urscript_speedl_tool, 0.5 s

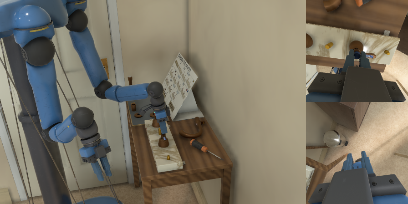R -218 777 930, 26 93 -27, -73 0 -69, 24. L 4 880 1373, 14 99 2, 13 0 -99, 18. Base. Camera 1009, -3 47 88, 100 6 0

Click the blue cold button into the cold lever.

speedl(in_tool([0.000, 0.000, 0.000, 0.00, 0.00, 0.00]), a=5) # right
rq_move(191) # right
speedl(in_tool([-0.012, 0.001, 0.005, 0.01, 0.02, 0.00]), a=5) # left
rq_move(255) # left
set_base([0.000, 0.000, 0.000])
